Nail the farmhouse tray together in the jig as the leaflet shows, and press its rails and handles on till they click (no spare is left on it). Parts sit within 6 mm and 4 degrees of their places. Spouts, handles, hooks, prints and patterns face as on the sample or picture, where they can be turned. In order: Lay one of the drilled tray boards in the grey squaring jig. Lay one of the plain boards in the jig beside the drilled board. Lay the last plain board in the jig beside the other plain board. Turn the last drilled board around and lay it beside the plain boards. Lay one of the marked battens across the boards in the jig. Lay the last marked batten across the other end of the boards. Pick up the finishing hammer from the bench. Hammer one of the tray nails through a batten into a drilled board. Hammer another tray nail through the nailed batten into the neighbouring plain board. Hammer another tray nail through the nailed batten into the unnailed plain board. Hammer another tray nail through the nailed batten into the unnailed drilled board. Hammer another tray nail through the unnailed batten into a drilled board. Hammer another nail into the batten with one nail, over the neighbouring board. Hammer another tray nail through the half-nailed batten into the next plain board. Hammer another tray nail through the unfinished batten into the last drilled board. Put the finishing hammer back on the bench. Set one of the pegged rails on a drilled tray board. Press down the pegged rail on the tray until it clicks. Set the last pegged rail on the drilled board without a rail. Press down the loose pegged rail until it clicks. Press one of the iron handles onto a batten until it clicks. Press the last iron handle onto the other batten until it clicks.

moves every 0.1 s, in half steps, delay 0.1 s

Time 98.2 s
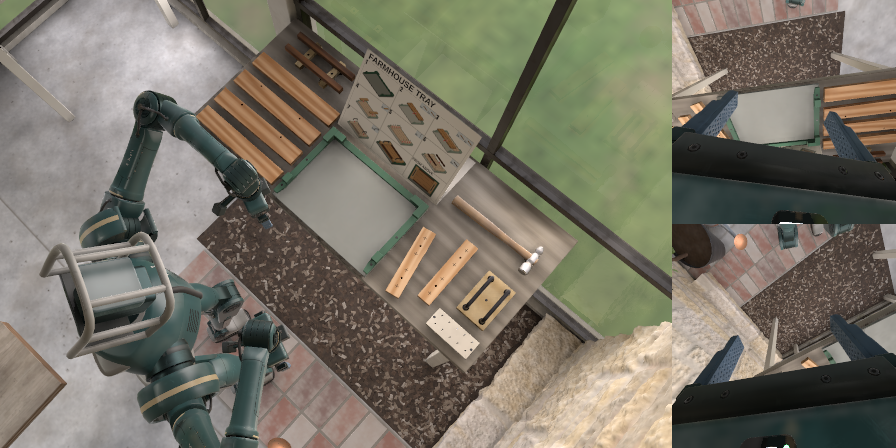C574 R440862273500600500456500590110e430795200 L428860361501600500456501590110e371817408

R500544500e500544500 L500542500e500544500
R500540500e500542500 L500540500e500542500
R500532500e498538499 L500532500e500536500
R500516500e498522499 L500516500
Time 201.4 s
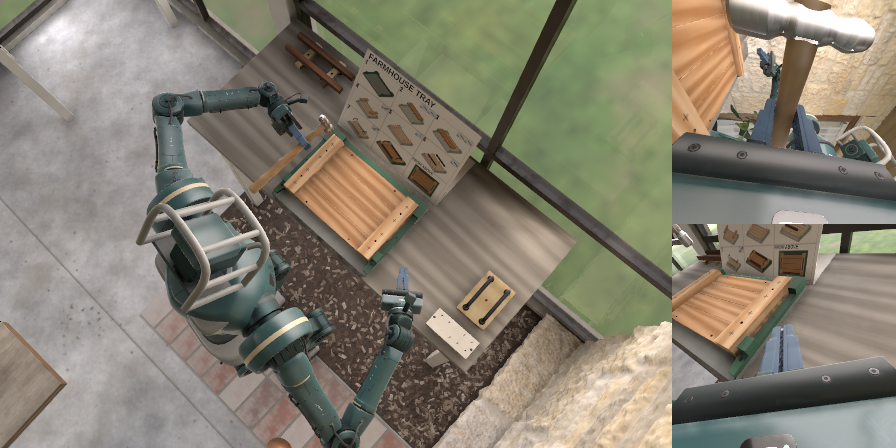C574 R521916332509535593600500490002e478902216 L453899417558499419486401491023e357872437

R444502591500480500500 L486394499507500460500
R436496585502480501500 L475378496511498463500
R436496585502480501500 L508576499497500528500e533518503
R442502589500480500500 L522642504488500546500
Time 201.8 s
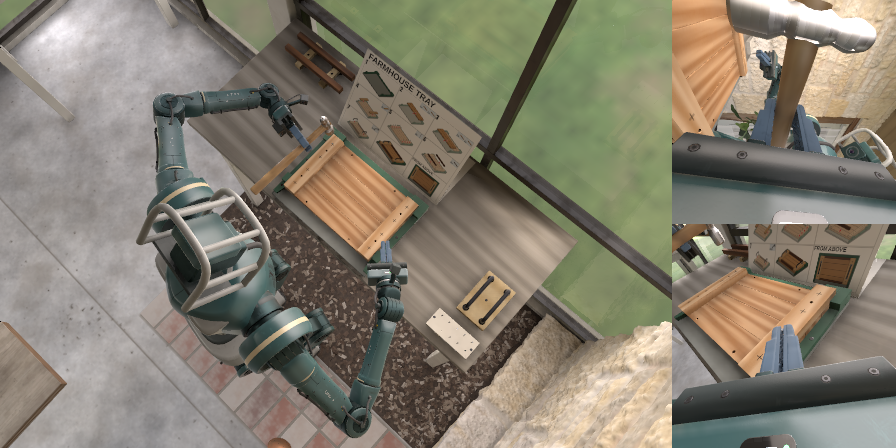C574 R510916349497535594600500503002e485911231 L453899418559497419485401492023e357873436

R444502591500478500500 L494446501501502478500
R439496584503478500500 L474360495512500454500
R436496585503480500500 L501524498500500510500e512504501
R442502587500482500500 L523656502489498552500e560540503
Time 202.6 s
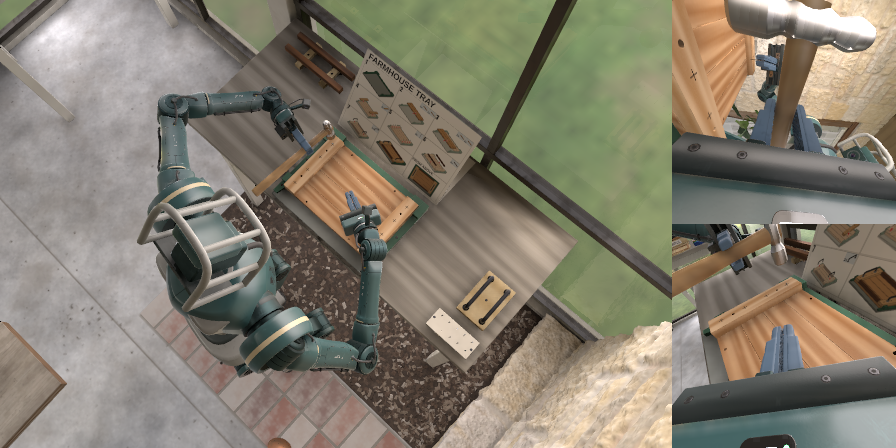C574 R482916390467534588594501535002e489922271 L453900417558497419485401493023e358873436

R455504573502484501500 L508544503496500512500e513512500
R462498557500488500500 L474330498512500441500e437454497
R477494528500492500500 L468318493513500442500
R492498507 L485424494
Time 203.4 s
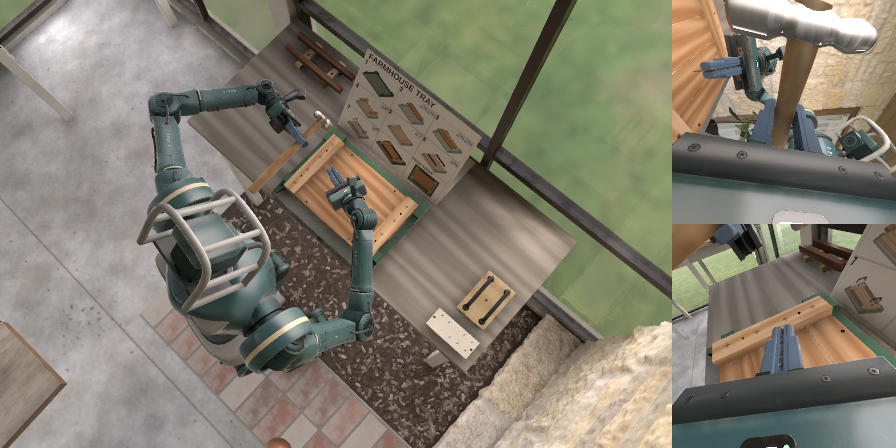C574 R470916407454533583588501548002e488920290 L451891417557493418474404490023e355871436

hold
L500500497504504501500
L501516496506510505500
L517610500498508536500
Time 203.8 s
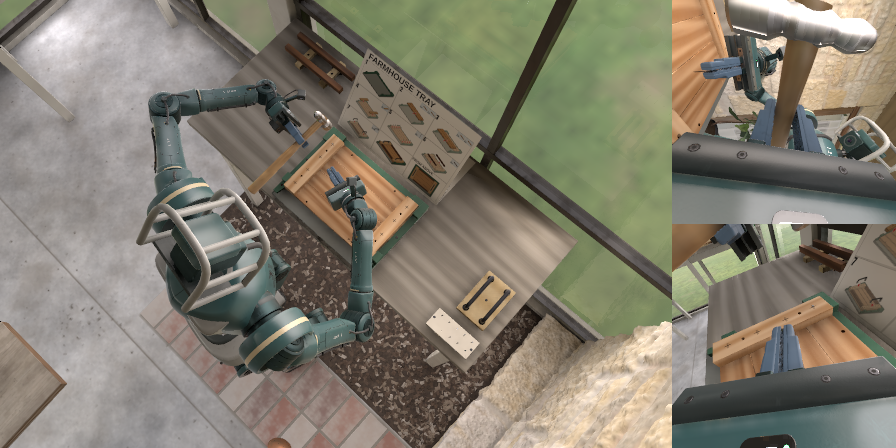C574 R470916407454533583588501548002e488920290 L451891417556494417474404490023e355871436

L535720504487502573500
L517628500491500541500e548534499
L485404496508500466500e463466502
L472352497511498453500
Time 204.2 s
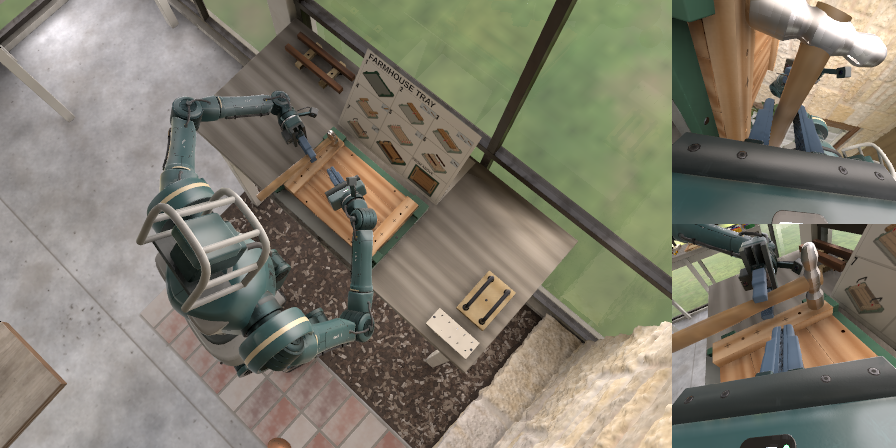C574 R470916407455533583588501548002e488920290 L456918417553505415502400495024e367879437

L501524498499498512500
L525672504488500559500
L509544502496500515500e519512502
L477342498513500447500e440450503
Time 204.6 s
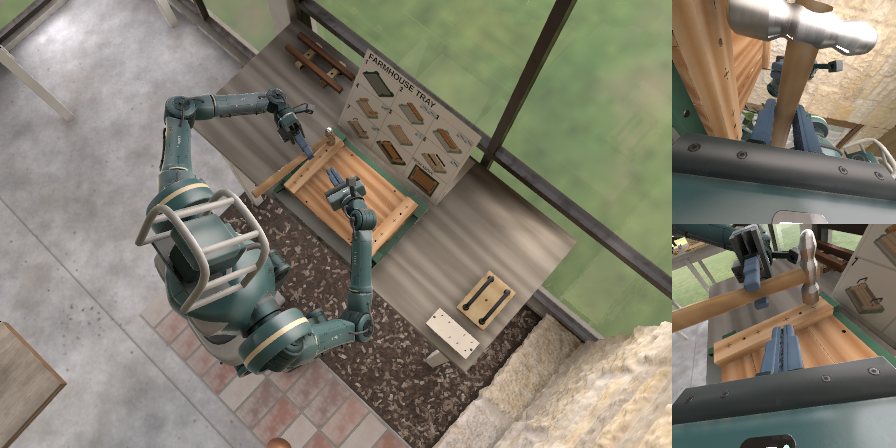C574 R470916407455533583588501548002e488920290 L455918417553506415504400496024e367879436

L480402497506500469500e463468502
L514616501494498541500e547534501
L523650502490498550500e556544499
L494448498502500481500e482488501
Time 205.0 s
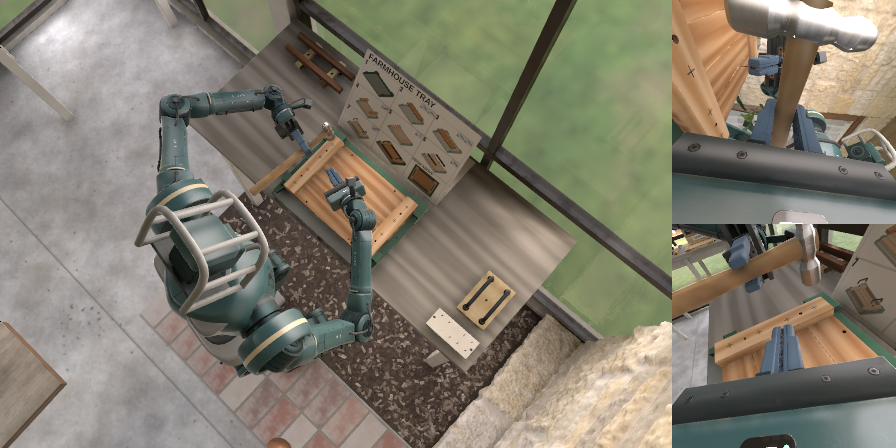C574 R470916406455533583588500548002e488920290 L454913417554505416499400493023e364877437

L465310496513500440500e423444499
L474342498510500450500
L490446497503500482500
L502494501
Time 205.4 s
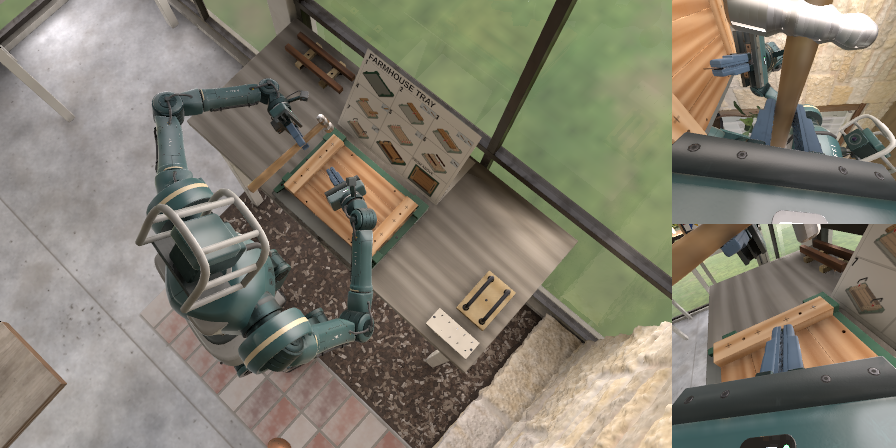C574 R470916407454533583588500548002e488920290 L451892416553496415475404488023e357871437

hold
hold
hold
R486504525 L486486489501506496500
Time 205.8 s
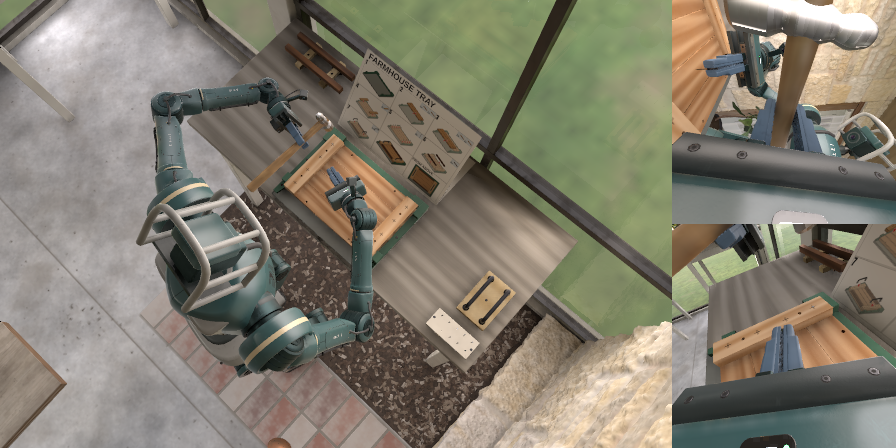C574 R470916407454533583588501548002e488920290 L451892416553496415474404489023e357871437

R471506551502500501500 L470474480502510494500
R461508565502502501500 L456464475503514492500
R461510568502502501500 L452460471503516492500
R473516549 L459464474502514494500
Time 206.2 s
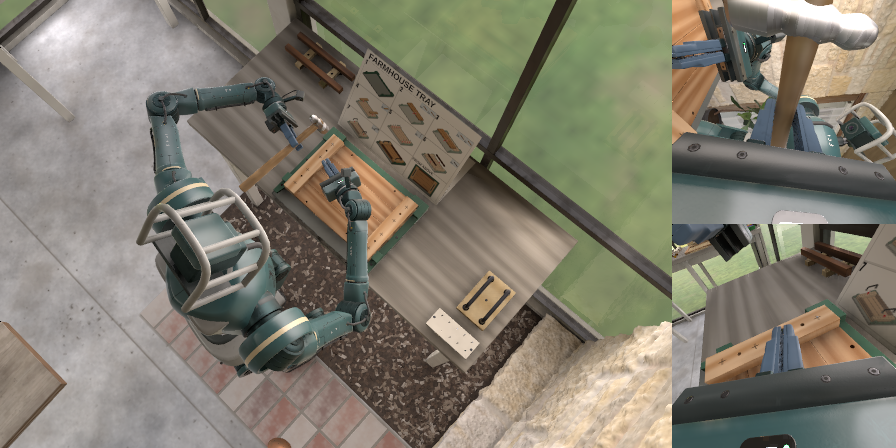C574 R465917416454532583588501548002e484919298 L446887413547495412471405490023e353869436

R486522525 L469474481499510494500
R497528508 L484486491
R498528499502500501500 L495494496501502498500
R500524497
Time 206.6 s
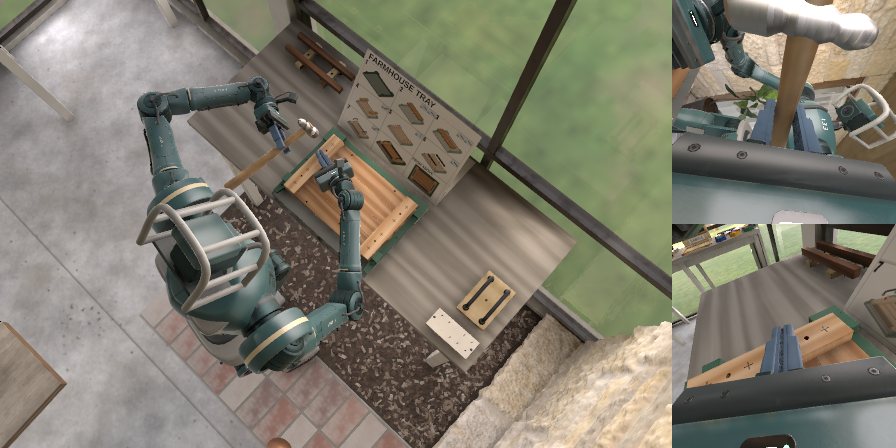C574 R461921424455531583588501547002e481919304 L439882409540494409467406492023e349867435

R500526497
R501528498 L500500503498500499500
R501530498
R502532497
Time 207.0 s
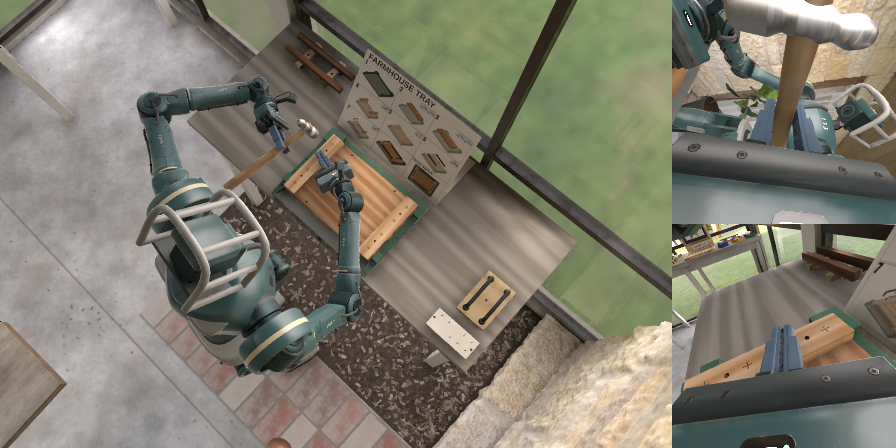C574 R461922423454528584588501547002e480919303 L439882408540494408467406491023e349867435

R501532496
R501536496
R502538497
R502540497
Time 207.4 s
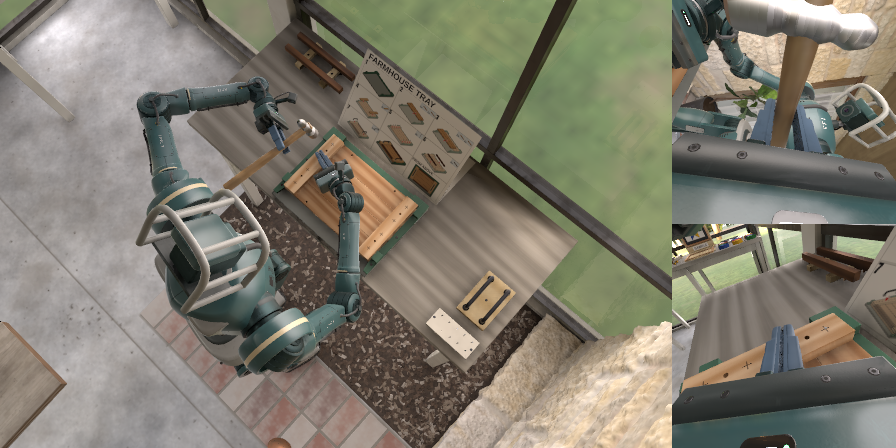C574 R461922424454527585588500547002e479920303 L439882408540494409467406492023e349867435

R502544497
R501546496
R501544496
R501542496
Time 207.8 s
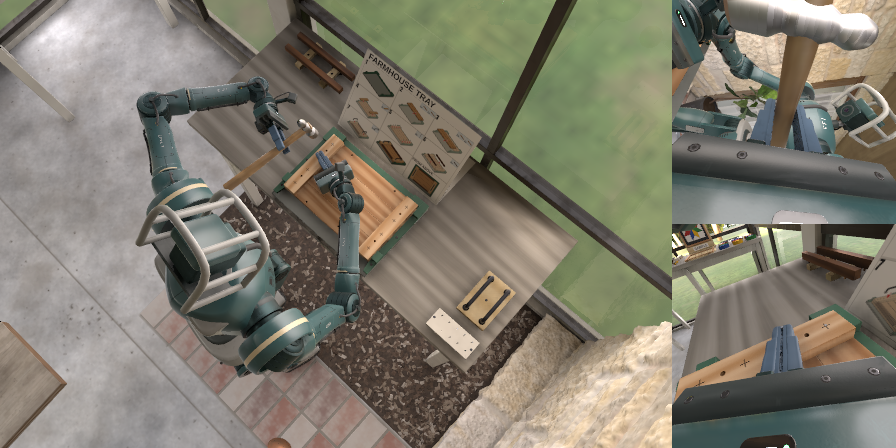C574 R461923424454526585588500547001e479920303 L439882408540494409467406492023e349867435

hold
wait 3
L504500505
hold
hold
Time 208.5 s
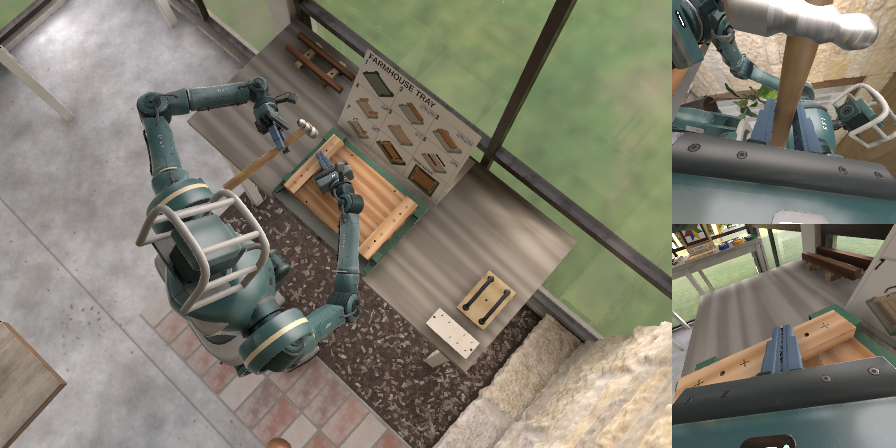C574 R461923424455526585588500547001e478920303 L439882408540494409467406492023e349867435

hold
R501522498494500498500
R500506500498500499512e492504497
R500502500500500500500
hold
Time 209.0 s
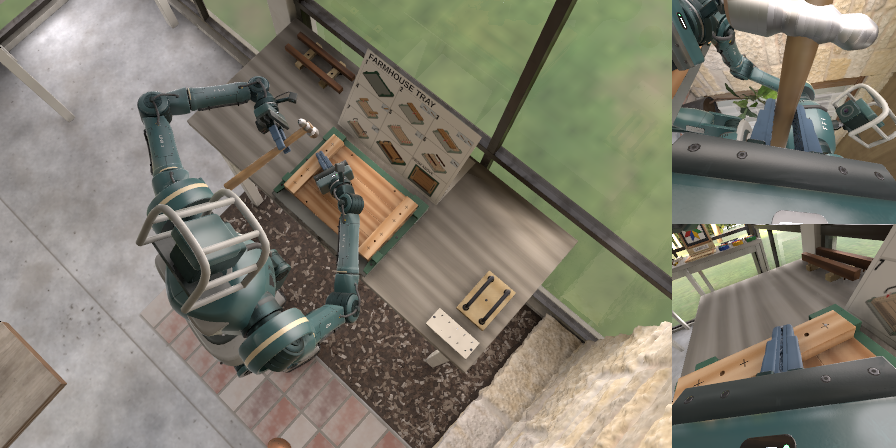C574 R461924423455526585588500547005e478921303 L439882409540494409467406492023e349868435

hold
hold
hold
R511478478 L500506500500500500500
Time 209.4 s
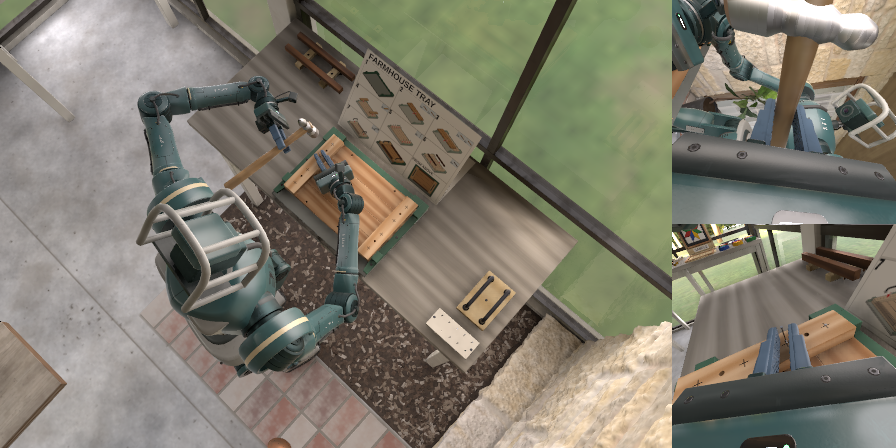C574 R461924424455526585588500547013e477921303 L439882409540494409467406492023e349867435

R525458454500502500500 L503534500500500510500
R542464431498508499500 L521646498499498552500
R554482418497514500500 L532722497498496576500e567550511
R561496413499516502500 L504554498499498514500e513508502
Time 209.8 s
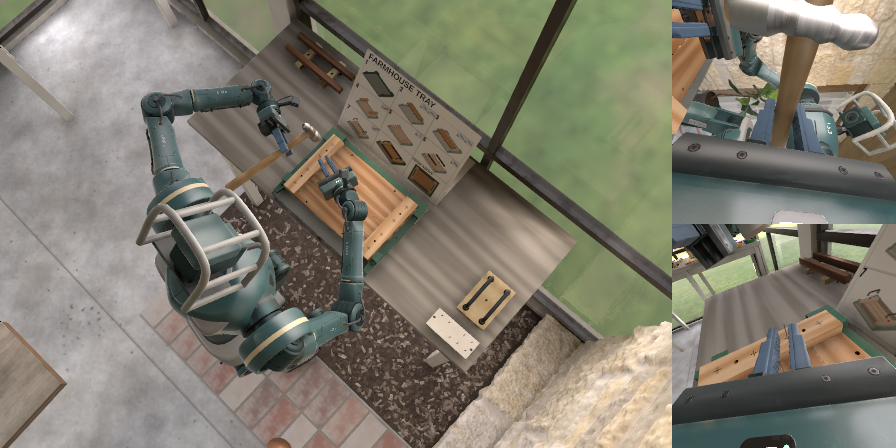C574 R466917414457527586590500545013e482922295 L441896409541501409484402492023e353871436

R562500409499518502500 L476362499504502448500e450460493
R558500406500518500500 L491470498504500491500e488490499
R559504409500518500500 L520654497499500552500e555542507
R565510414497520500500 L507548500495500514500e518514503
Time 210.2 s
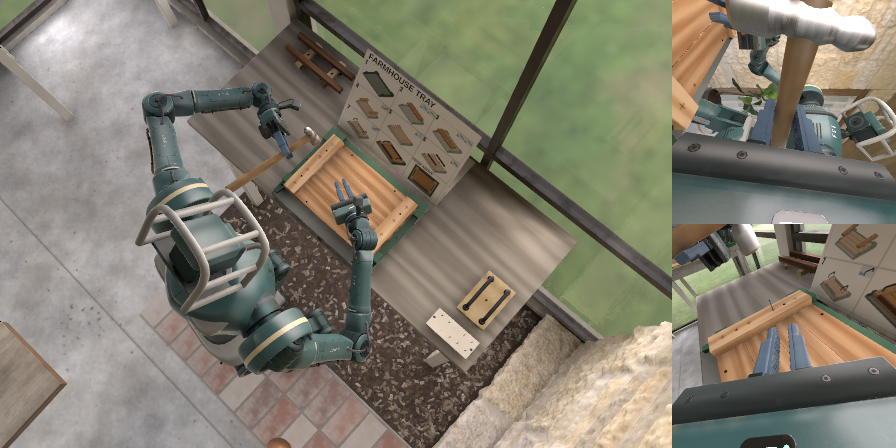C574 R479916394469527591595500532013e485924274 L440898409542503409486401490023e353870436

R563506410497520500500 L477358500503500447500
R560500405500518500500 L490466497503500490500
R562502409499518502500 L520652497499500552500
R567510415497518500500 L510544503496500512500
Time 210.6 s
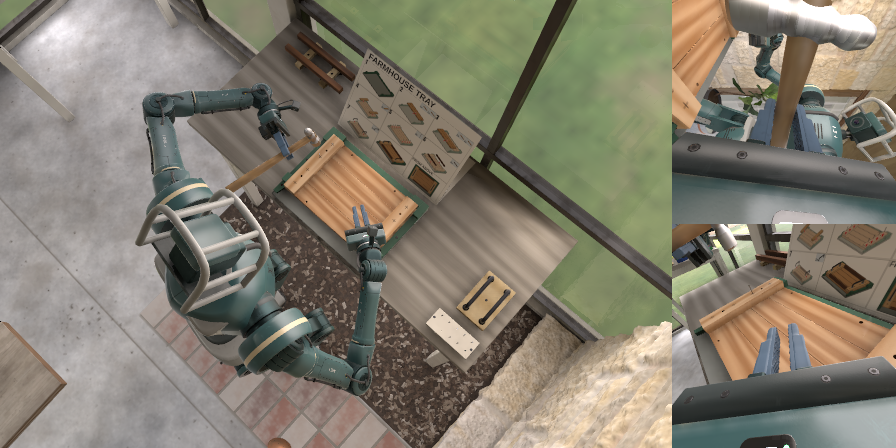C574 R492917374482528594598500518013e485921252 L440899409542503409487401491023e353871436

R562506411498518499500e484468412 L479354502504500445500e449456494
R557500405500520500500 L490466497503500490500
R560502407499520502500 L518652496499500552500
R568508413497520500500 L509546502495500514500
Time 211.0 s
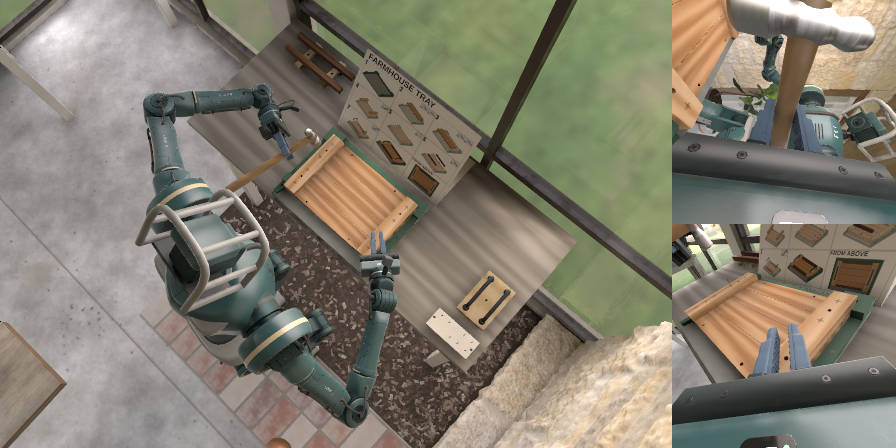C574 R504918357494529595600501506013e482914232 L440895409542500409481402491023e354871436

R563504410498520499500 L479356502504500448500
R558502403500518500500e466460442 L490464497503500490500e487484500
R561504406499518502500e458474453 L520650497500500550500e560536507
R568510413497520500500e452486464 L509542502496500512500e516512502
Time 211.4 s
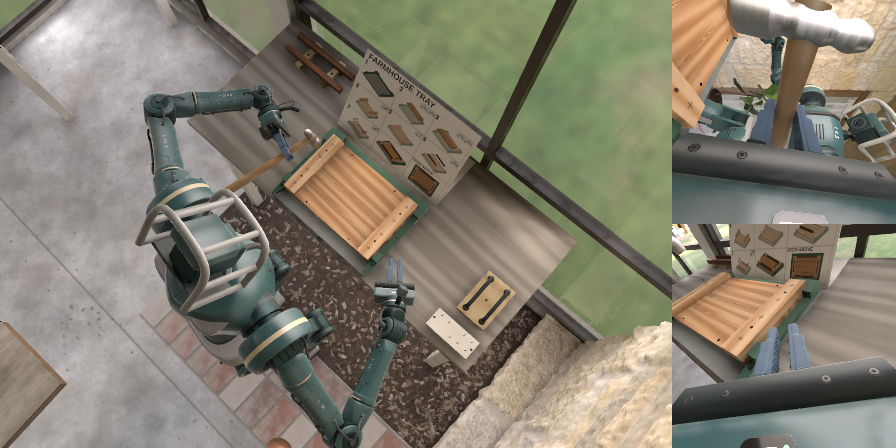C574 R517918337508530595600501491013e477903217 L440896409542500409481402491023e354871436

R564506408498520499500e450494473 L479356502503500447500e446460492
R559502402500520500500e452502481 L490466497503500490500e486488499
R562504404499520502500e458504486 L520652497499500552500e556542505
R568510411497520500500 L509542502496500512500e516516502
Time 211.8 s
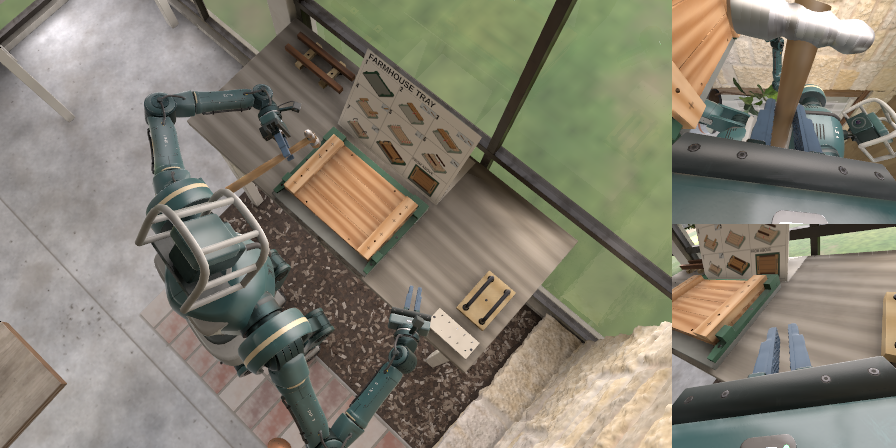C574 R532919314523531592597501476013e467901210 L440901409542503409487401491023e354871436

R563508407497520500500 L479354502505500446500e445460493
R556508402500518500500 L490466497504500491500e486488499
R557514408500516500500 L518652496499500552500e556542505
R550526430499512502500 L509544502494500511500e516514502
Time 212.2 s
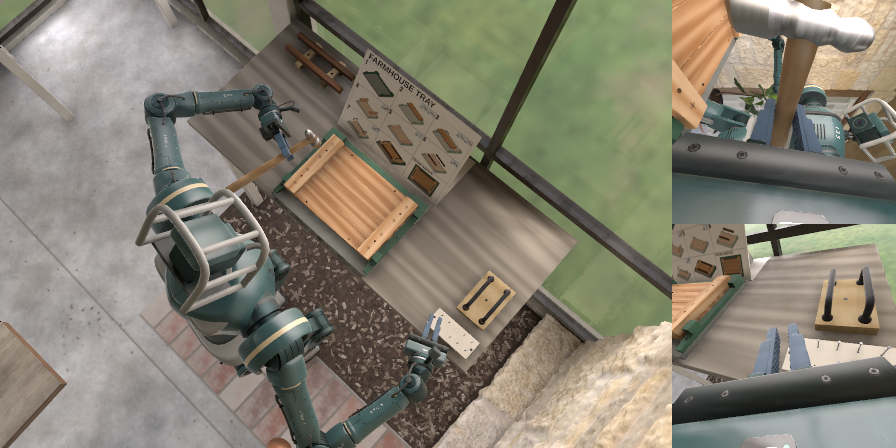C574 R546920293536532588593500462013e461902209 L440902409542504409487401490023e354871436

R533528450 L476332502504500438500e440454493
R514518468 L468326499505500444500
L485432496502502474500
hold
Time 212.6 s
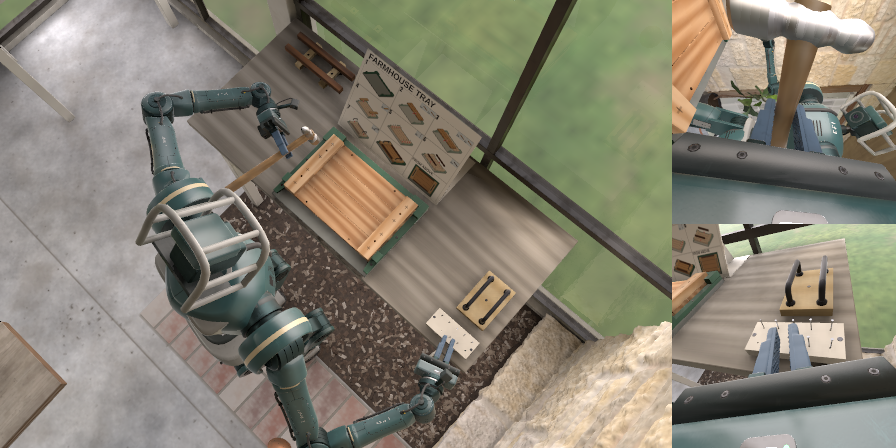C574 R554925281540532586590501457013e460905211 L439890409541498409473404490023e350869435

hold
hold
L498498499
R500502503
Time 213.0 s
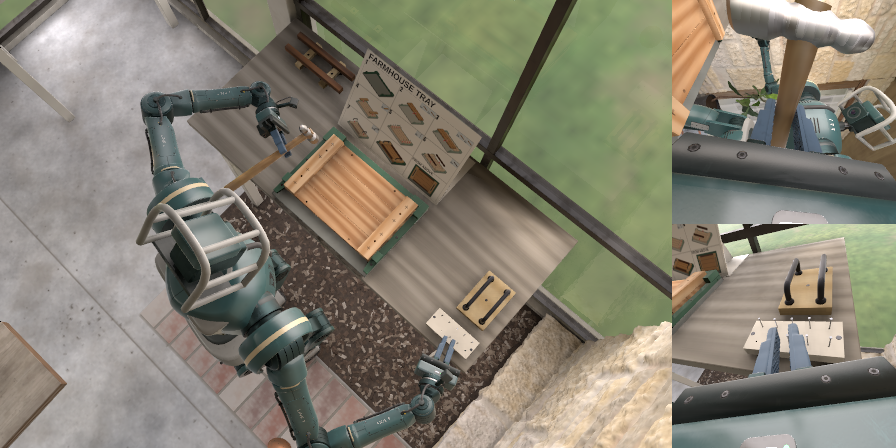C574 R554925281540532586590501457013e460905210 L439889409540495409471405492023e350869435

R504514508501500498500
R508526513502500497500
R508530513
R504526508
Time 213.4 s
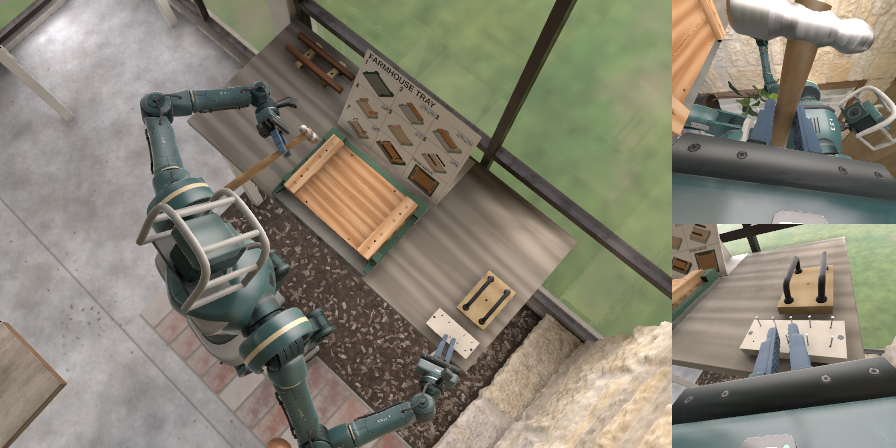C574 R555928283541531586590500457013e461907212 L439890409540495409471405492023e350869435

R500514503
hold
hold
R500502500500500500487
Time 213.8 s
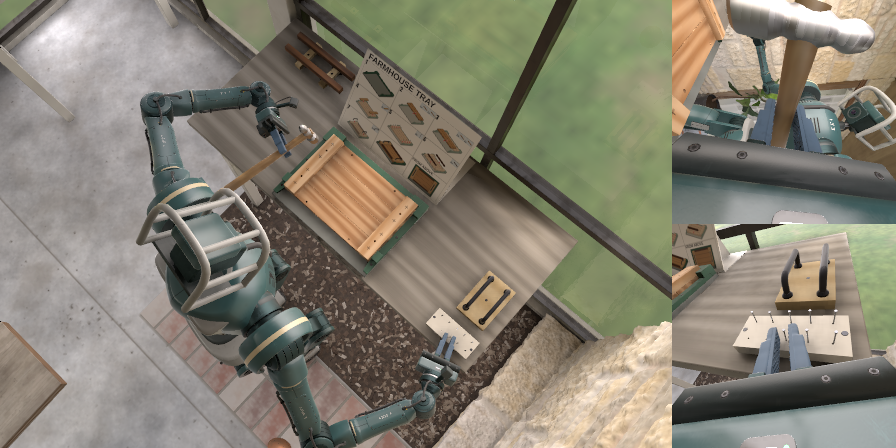C574 R556931284541531586590500457013e461909214 L439890409540495409471405492023e350869435

hold
hold
hold
hold
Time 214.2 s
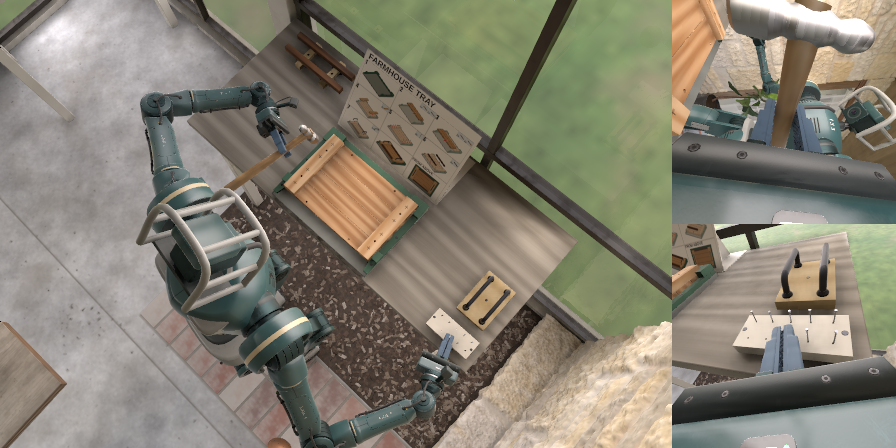C574 R556932284541531586590500457002e461909214 L439890409541495409471405492023e350869435

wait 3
R501484498 L503494500499496502500
R500466500 L509514502496494512500
R497444500 L526632502495494549500
R494430508 L534718501496496575500
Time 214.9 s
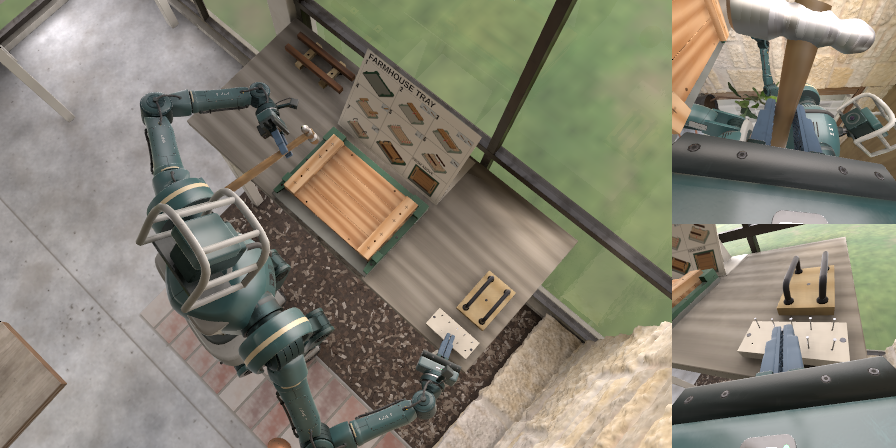C574 R555926284541531586590500457002e462907213 L440894409544497410479402493023e350869435

R472444537500492500500 L506548499498500513500e518510503
R447466563501484498500 L477352500504500448500
R435484576501482498500 L493464500503500492500
R431494581500480500500 L520650497499500552500
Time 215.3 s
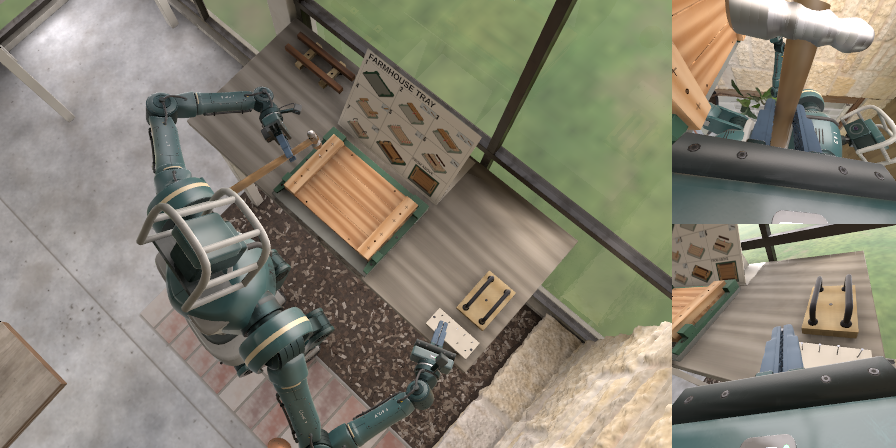C574 R547916294534531589593499464002e462902209 L441897410545499410483402493023e353871435

R435500586499480502500 L507540500496500509500
R432498584500480500500 L477354500504500445500e445456493
R428496579500480500500 L490464497504500491500e487482500
R430498580500480500500 L520650497499500552500e558540506
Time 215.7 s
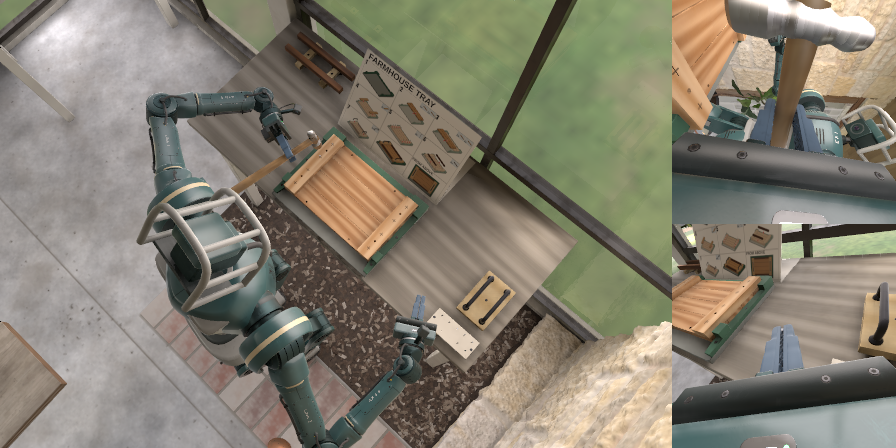C574 R532916312521531593598499478002e465900209 L441897409545499410483402492023e352871435

R435504586499480502500 L509542502494500511500e516516502
R432500584500480500500 L479354502503500447500e443460492
R429496577501480498500 L490464497504500491500e486488499
R431498578500480500500 L518650496499500552500e558542506
